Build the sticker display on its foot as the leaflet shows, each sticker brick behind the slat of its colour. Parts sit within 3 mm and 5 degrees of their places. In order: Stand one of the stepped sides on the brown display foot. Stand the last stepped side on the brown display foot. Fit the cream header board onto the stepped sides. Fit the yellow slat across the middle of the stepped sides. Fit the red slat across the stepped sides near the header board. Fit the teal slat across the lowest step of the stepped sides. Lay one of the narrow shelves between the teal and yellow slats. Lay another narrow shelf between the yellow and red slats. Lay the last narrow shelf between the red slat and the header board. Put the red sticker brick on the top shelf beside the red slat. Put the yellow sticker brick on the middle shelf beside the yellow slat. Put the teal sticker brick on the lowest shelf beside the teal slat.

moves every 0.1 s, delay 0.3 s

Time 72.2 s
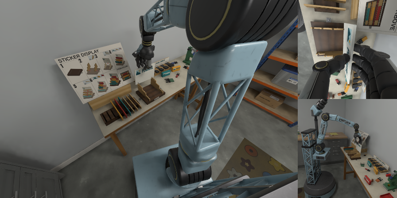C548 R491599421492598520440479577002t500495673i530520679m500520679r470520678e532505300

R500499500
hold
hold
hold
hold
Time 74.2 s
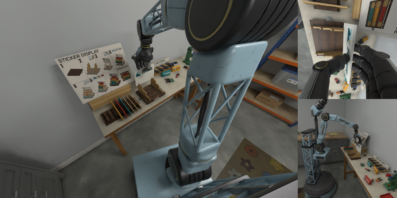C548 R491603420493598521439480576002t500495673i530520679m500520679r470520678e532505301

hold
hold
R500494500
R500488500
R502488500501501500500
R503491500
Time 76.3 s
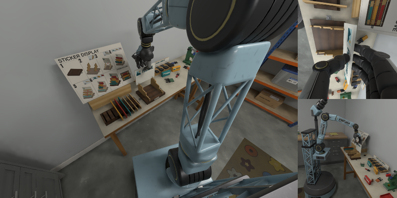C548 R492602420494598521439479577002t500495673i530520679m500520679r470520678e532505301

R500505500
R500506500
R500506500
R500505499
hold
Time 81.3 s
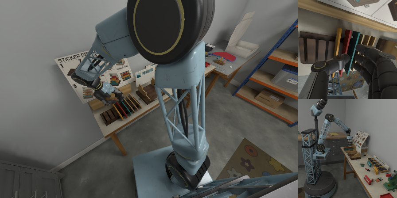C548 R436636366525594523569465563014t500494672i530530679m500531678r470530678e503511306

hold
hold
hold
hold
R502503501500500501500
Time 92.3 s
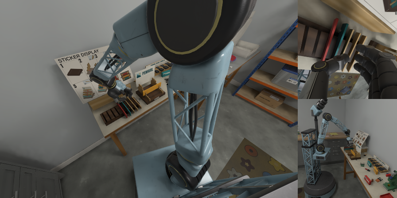C548 R449636373521594528558465574014t500493673i530530679m500530679r470531678e512507298

R489510494499508501500e490507512
R497506498e496503506
Re499501502
hold
hold
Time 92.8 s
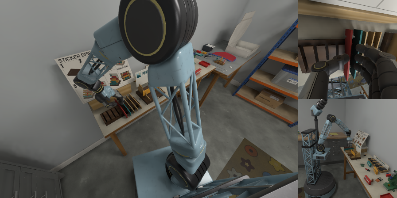C548 R439641368527594521575466557014t500493673i530530679m500530679r470531678e503512307

R500503501
R501506501500501500500
R501509501
R500511500
R500510500
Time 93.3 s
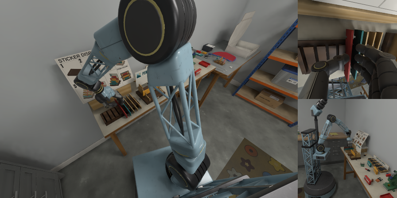C548 R439643369527594521575466557014t500493673i530530679m500530679r470531678e503512308

R501508500
R501505500
hold
R500501500
hold
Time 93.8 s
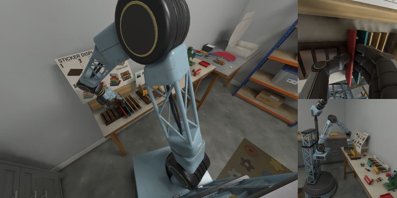C548 R439647369527594521575466556014t500493673i530530679m500530679r470531678e501514310

R500500500
hold
Rt500508496i500498501m500497501r500498501
Rm500498501
Rt500508496m500497501
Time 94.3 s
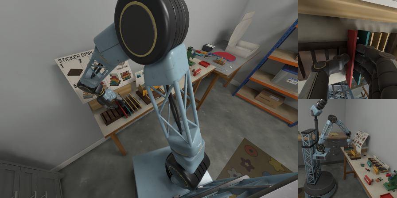C548 R439648369527594521575466556014t500493673i530530679m500530679r470531678e501514310

Ri500496500m500496500r500497501
Rm500496499r500497500
Ri500496500m500495499r500496500
Rt500501499i500496499m500495499r500496499
Ri500495499m500495499r500496499
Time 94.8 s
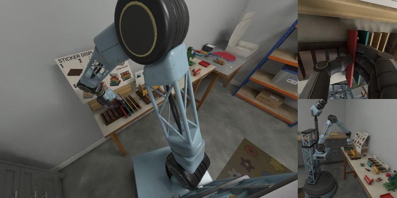C548 R439648369527594521575466556002t500501669i530527679m500527680r470528679e501514310

Ri500495499r500495499
Rt500502498i500495499
Rt500503498i500495499
Rt500505497
hold
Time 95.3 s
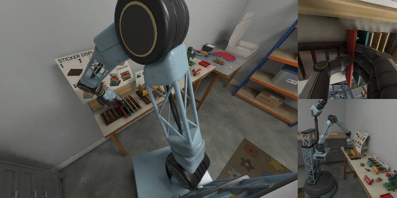C548 R439648369527594521575466556001t500500669i530524679m500524679r470524679e501514310

R500498500
R500486500
R501472500500499500500
R507463502500495500500
R514461507500490500500
R527467512500483500500
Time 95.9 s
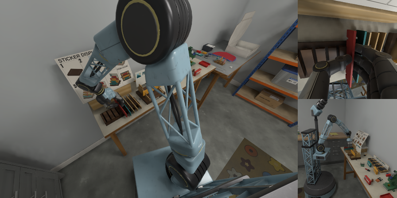C548 R439642369527594521575466557000t500501669i530523679m500524679r470525679e503512307

R538476516500476500500
R544484518500472500500
R543488519501472499500
R540490517501474499500
R536491516501476500500
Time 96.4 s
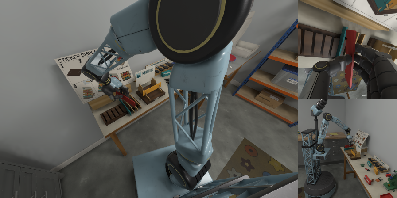C548 R454626376517594529550466580000t500501669i530523679m500524679r470525679e521504293

R534491515501477500500
R532492514501479499500
R530493514501481499500
R528493514500481500500
R526493515500482500500
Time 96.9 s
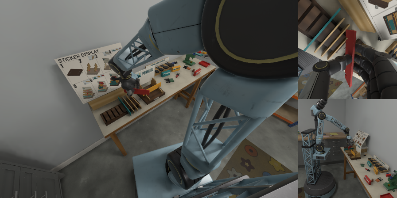C548 R474622384504593536510464593000t500501669i530523679m500524679r470525679e533502280

R524493517501482500500
R522494518501482500500
R520494521501482500500
R517494524501482500500
R516494526501481500500
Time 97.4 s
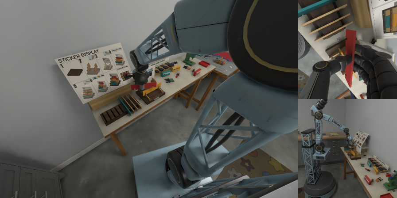C548 R487618393491593535478463590000t500501669i530523679m500524679r470525679e537501275

R515496526500481500500
R514500526500482500500
R509507520501487500500
R505514510501493500500
R502513502
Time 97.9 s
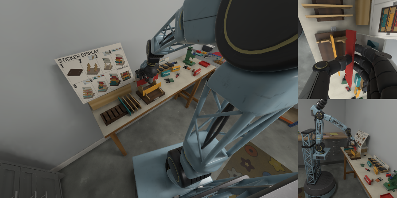C548 R496616406479593531448463577000t500501669i530523679m500524679r470525679e536502284

hold
hold
hold
hold
R500501500
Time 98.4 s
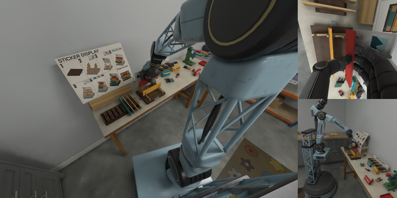C548 R497620409477593530444462574000t500501669i530523679m500524679r470525679e535502289

R499503500503501502500
R499505499505502503500
R501505498
R501505500
R500506501
R500506500
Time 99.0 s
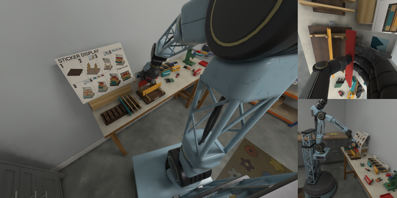C548 R497622409476591534446458573000t500501669i530523679m500524679r470525679e535502287

R500505499
R500505500
R500505500
R500505500
R500505500
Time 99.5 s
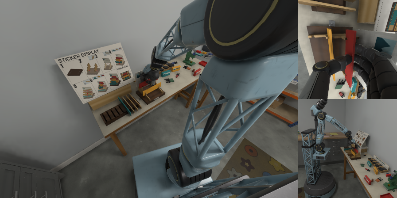C548 R497625409475591534446458573000t500501669i530523679m500524679r470525679e535502289

R500506500
R500506500
R500505499
R500503499
hold
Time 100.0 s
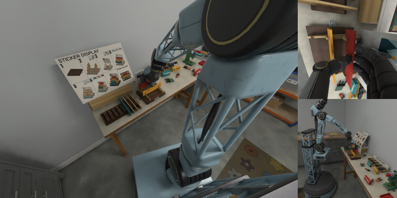C548 R497628409476591534446458573000t500501669i530523679m500524679r470525679e534503291

hold
Rt500492504i500502500m500502500r500503500
Rr500502499
Rt500492504r500502499
Rt500495503i500502500m500502500r500503500
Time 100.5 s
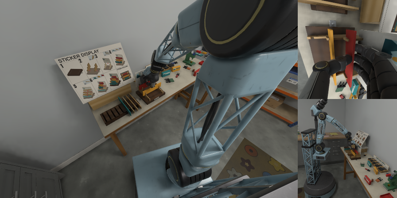C548 R497629409475591535446458573001t500500669i530523679m500524679r470525679e534503291

Rt500499501i500502499m500502499r500503500
Rr500503500
Ri500502500m500502500
Rt500501500i500503500m500503500
hold
hold
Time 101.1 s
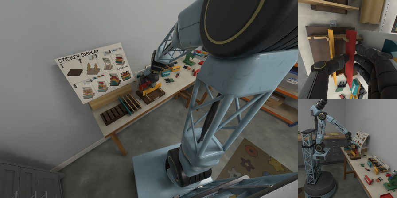C548 R497629409476591534446458573012t500493673i530527679m500528679r470530678e534503291

R500486499500501500500i500502500
R499474496500503500500m500501500
R496475487500508500500
R492484480499514500500
R489493477499516499500
R488501478499516499500
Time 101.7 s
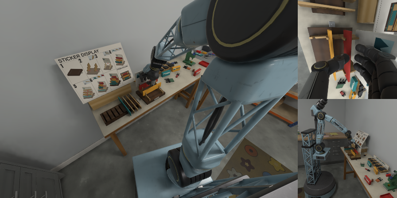C548 R496621406477591536451458576013t500494673i530530679m500530678r470530678e536502284

R487506479499516500500
R487506479499517500500
R485506480499517500500
R482508482498517500500
R481508483498517500500
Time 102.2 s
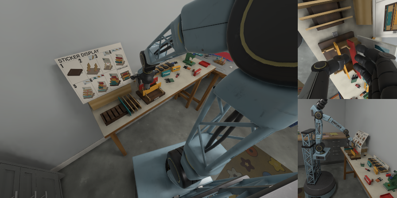C548 R490621394490591540476459588013t500494673i530530679m500530678r470530678e537501275

R480507483498517500500
R477508483498519500500
R475509483499520500500
R474509483499520500500
R471509483498522500500
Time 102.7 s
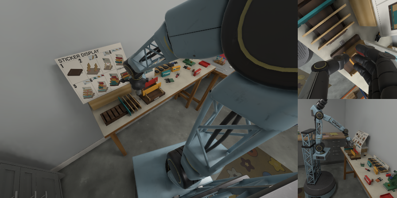C548 R479625385502592538506462592013t500494673i530530679m500530678r470530678e534501278

R467511483498524500500
R463512485498527501500
R458512489498529501500
R457513494498529501500
R460514497499526501500
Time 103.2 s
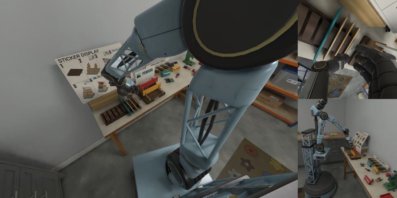C548 R463631376517593532545464581013t500494673i530530679m500530678r470530678e524504291

R471516498500519501500
R485519500500510501500
R495516500500504501500
R499507500
hold
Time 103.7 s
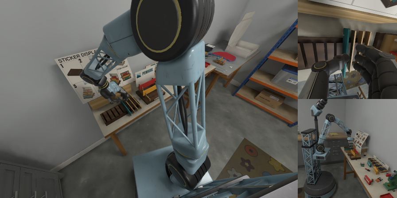C548 R445639374527594521574466557013t500494673i530530679m500530678r470530678e508511307

hold
hold
R501503499
R502507499
R502511500
R501512500
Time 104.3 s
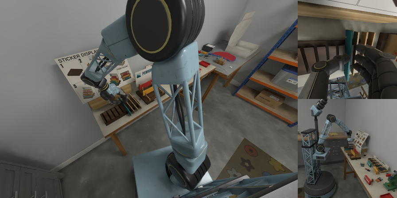C548 R445641374527594521575466557013t500494673i530530679m500530678r470530678e506511308

R500510500
R500507500
R500505500
hold
hold
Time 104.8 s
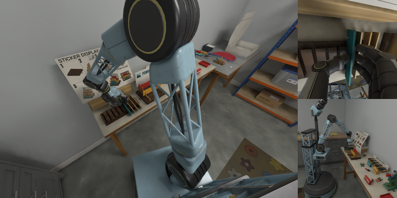C548 R445647373527594521575466557013t500494673i530530679m500530678r470530678e504512310

R501500500
hold
R500500500
Rt500508496i500498501m500497501r500498501
Rm500498501
Rt500507496m500498501
Ri500496500m500496500r500496500
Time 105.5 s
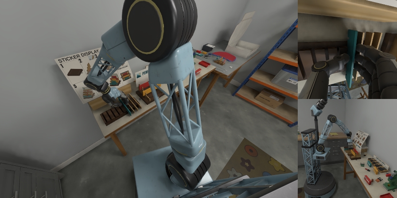C548 R445648373527594521575466557013t500494673i530530679m500530678r470530678e504513310

hold
Ri500496499m500496499r500496499
Rt500502499i500496499m500496499r500496499
Ri500495499m500495499r500495499
Rt500503498
